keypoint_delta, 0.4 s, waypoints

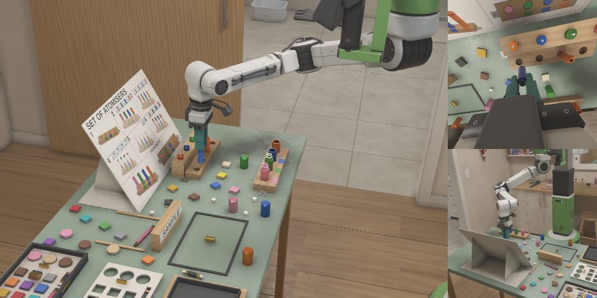R -55 891 1611, 0 100 0, 26 0 97, 18. Base. Camera 1804, 1 49 87, 100 -2 0

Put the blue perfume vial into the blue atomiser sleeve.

R634467534506499517496499482 B500500500
